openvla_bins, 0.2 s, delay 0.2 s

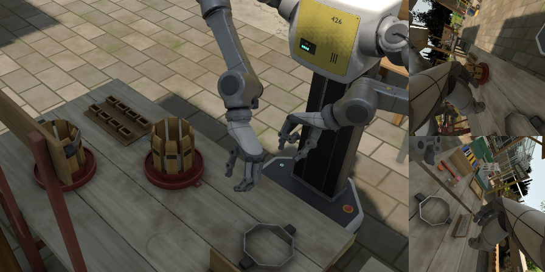R 83 108 1087, -34 84 43, 57 54 -61, 40, tips 14 22 134, 25 79 135, 7 79 135, -11 80 131. L 230 40 1168, -41 83 37, 57 55 -61, 24, tips 14 -22 134, 17 -79 135, 7 -47 80, -11 -44 71. Base. Camera 1048, 1 -75 -66

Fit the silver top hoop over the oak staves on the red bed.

128 128 128 128 128 128 128 126 115 129 125 143 129 127 110 110 127 109 115 128 128 128 128 128 128 61 128 128 128 128 128 128 128 128 128 128 128 128 128 128 128
